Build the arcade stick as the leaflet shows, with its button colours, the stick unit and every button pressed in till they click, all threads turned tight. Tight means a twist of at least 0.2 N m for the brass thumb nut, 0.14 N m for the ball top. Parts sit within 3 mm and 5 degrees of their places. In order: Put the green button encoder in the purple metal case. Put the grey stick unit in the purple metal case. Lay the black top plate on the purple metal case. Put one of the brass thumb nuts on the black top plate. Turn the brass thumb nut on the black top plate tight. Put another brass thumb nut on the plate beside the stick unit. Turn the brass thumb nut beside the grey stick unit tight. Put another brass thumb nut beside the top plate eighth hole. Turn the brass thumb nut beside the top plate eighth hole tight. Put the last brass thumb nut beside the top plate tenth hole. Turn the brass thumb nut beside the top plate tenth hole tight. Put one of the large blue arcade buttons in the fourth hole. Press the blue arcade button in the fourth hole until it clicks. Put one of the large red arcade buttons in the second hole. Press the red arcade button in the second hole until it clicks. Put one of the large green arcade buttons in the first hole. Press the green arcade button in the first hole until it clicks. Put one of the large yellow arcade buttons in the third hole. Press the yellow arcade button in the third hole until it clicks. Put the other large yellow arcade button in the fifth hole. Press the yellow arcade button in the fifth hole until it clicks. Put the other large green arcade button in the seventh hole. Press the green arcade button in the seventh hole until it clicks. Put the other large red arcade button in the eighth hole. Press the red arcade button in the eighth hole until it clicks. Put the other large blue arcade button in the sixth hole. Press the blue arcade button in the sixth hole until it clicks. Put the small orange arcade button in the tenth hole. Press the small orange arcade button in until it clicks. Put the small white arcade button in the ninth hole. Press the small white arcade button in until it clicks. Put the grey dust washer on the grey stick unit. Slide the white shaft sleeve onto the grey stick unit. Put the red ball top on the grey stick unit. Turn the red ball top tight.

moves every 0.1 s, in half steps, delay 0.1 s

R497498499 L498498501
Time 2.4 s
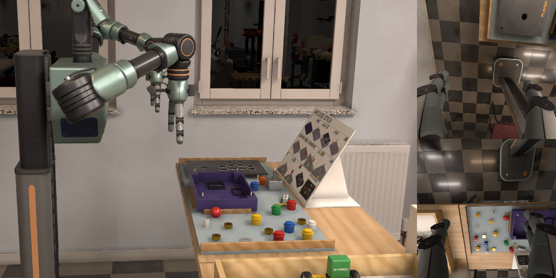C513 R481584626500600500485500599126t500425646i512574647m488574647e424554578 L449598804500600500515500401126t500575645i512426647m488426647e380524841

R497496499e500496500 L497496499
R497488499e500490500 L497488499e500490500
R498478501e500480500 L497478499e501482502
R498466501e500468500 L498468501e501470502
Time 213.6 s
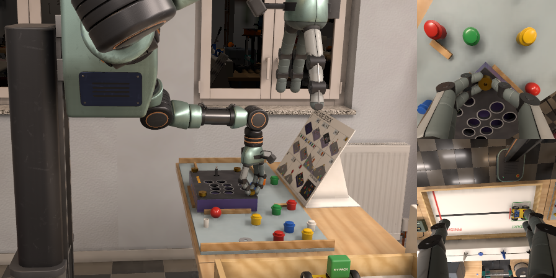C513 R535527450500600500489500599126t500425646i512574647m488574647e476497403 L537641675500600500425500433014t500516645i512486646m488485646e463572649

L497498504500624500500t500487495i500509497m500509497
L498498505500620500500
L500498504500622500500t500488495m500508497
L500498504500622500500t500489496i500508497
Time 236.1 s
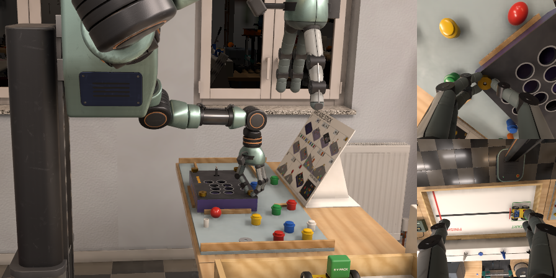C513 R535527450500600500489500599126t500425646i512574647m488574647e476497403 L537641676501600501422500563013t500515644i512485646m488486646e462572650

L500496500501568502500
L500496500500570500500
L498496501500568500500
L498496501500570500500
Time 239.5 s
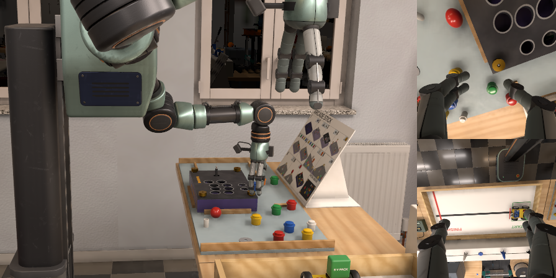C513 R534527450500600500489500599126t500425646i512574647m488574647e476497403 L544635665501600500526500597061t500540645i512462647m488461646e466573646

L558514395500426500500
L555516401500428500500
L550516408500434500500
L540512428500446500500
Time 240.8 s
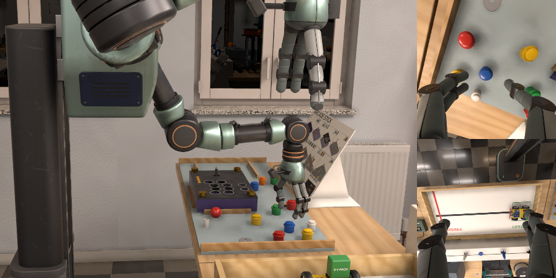C513 R535527450500600500489500599126t500425646i512574647m488574647e476497403 L562640633500600500449500586063t500540645i512461647m488460647e484580618

L499518503t500492500i500508500m500508500
L499538503t500488500i500512500m500512500
L498548501t500488500i500512500m500512500
L498546501t500488500i500512500m500512500
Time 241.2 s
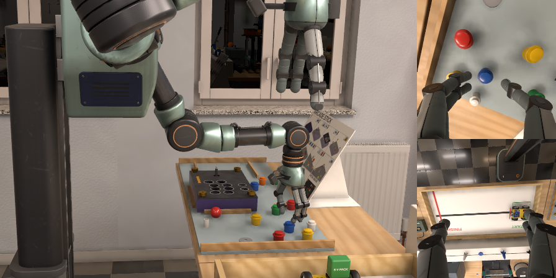C513 R535527449500600500489500599126t500425646i512574647m488574647e476497403 L562645633500600500449500586047t500532645i512468647m488468647e484580618

L498532501t500489500i500513500m500512500
L498516501t500499500i500502500m500502500
Lt500495499i500505499m500505499
L498502501t500491497i500506498m500506498
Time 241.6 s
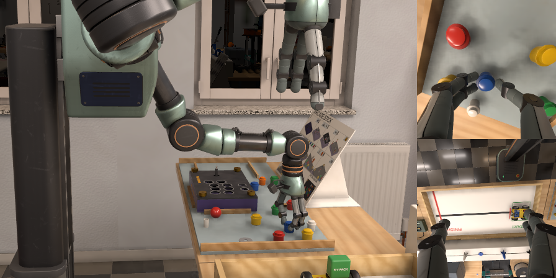C513 R535527449500600500489500599126t500425646i512574647m488574647e476497403 L562651634500600500449500586030t500524645i512478647m488477647e485580617

Lt500489496i500508497m500509497
Lt500491497
Lt500490497i500508497m500509497
Li500508498m500509498
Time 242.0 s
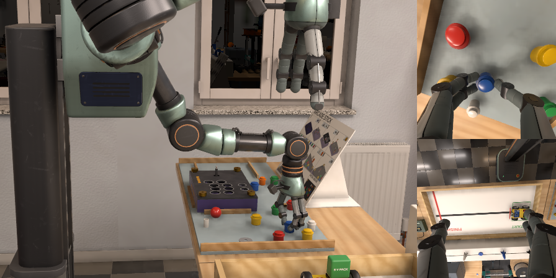C513 R535527449500600500489500599126t500425646i512574647m488574647e476497403 L563652634500600500449500586026t500522645i512480646m488478646e485580617

Li500507498
hold
hold
L490480508498496501500
L484462516498490501500
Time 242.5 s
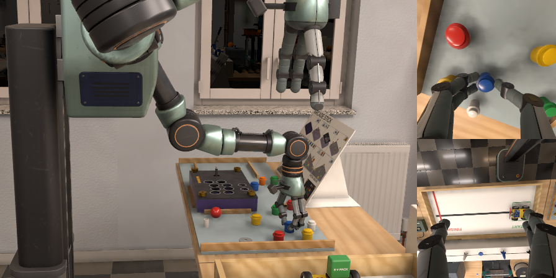C513 R535527449500600500489500599126t500425646i512574647m488574647e476497403 L562651633500600500449500586026t500522645i512480646m488478646e485580617

L467454536500476500500
L450458555500464500500
L431460574500452500500
L425460583498444501500
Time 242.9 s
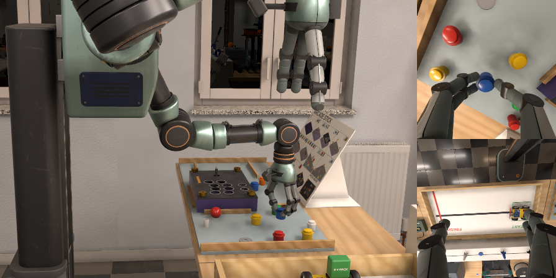C513 R535527449500600500489500599126t500425646i512574647m488574647e476497403 L555643642500600500433500574026t500522645i512480646m488478647e479581624

L422460586498440501500
L420460587498440501500
L422466586500440500500
L420474587500440500500
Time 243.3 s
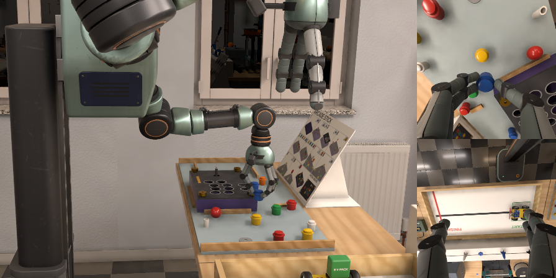C513 R535527450500600500489500599126t500425646i512574647m488574647e476497403 L539635659500600500409500541026t500522645i512480646m488478647e463577641

L425486583500442500500
L431496574498448501500
L441506562498456501500
L452512549500466500500
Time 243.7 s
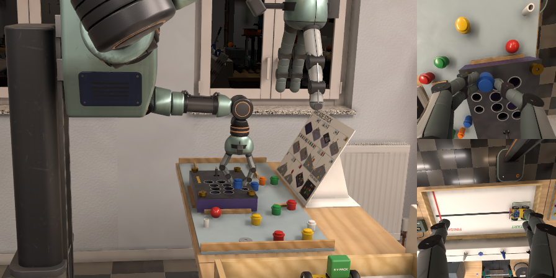C513 R534527450500600500489500599126t500425646i512574647m488574647e476497403 L525633675500600499400500502026t500522645i512480646m488478647e449565658

L471520530500478500500
L484524516500488500500
L493516504
hold
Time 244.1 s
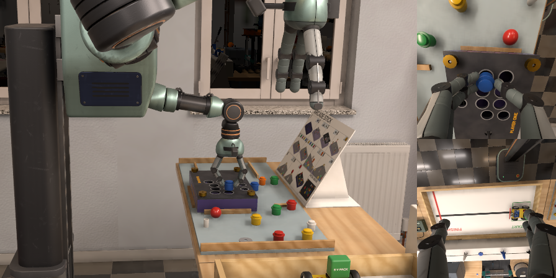C513 R534527450500600500489500599126t500425646i512574647m488574647e476497403 L519637681500600499401500488026t500522645i512480646m488478647e445560662

hold
hold
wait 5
L499502498
L501506497
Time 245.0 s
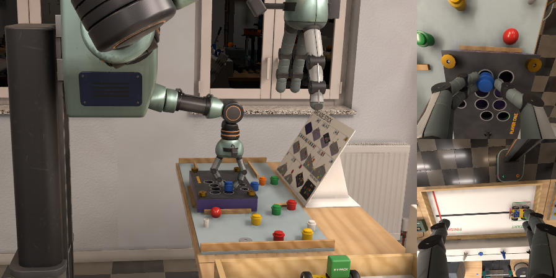C513 R535527450500600500489500599126t500425646i512574647m488574647e476497403 L519637681500600499401500488026t500522645i512480646m488478647e444560662

L500508500
L499508503
hold
L498502501
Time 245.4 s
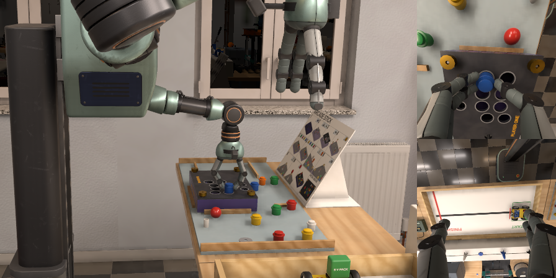C513 R535527450500600500489500599126t500425646i512574647m488574647e476497403 L520639681500600499401500488026t500522645i512480646m488478647e445562661

L497508499
L497514499
L499512498
Li500504500
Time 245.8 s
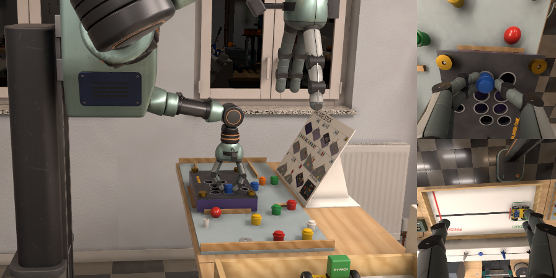C513 R534527450500600500489500599126t500425646i512574647m488574647e476497403 L519641681499600499401499488024t500522645i512482645m488480646e445563660

hold
hold
L500492500
L500486500
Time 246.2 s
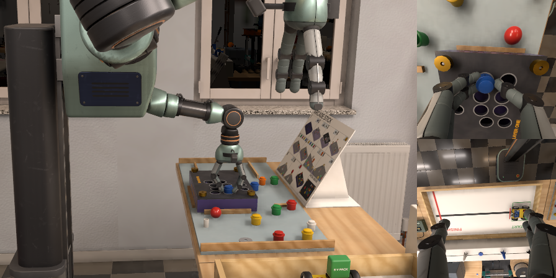C513 R534527450500600500489500599126t500425646i512574647m488574647e476496403 L519641681499600499401499488024t500522645i512482646m488480646e446563659

L501480502
L502480499
L497484499
L497490499
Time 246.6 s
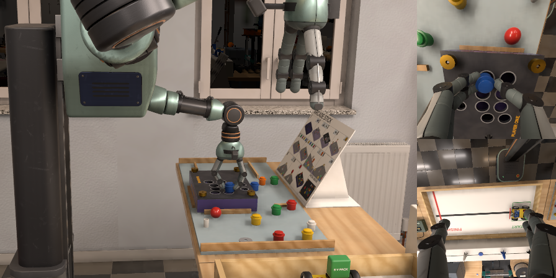C513 R535527450500600500489500599126t500425646i512574647m488574647e476496403 L520638681500600499401500488024t500521645i512481647m488480646e445561661

hold
hold
L497498499
hold
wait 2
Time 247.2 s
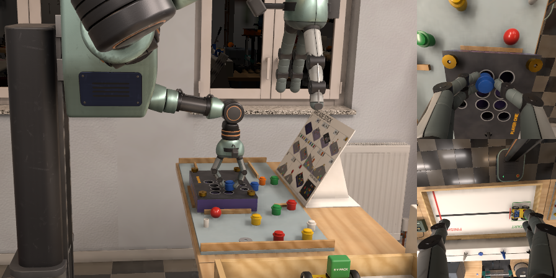C513 R535527450500600500489500599126t500425646i512574647m488574647e476497403 L520637681500600499401500488024t500521645i512481647m488480646e445561662

hold
L499500494507500512500
L500500488513500523500
L503502489511500519500
L499504498
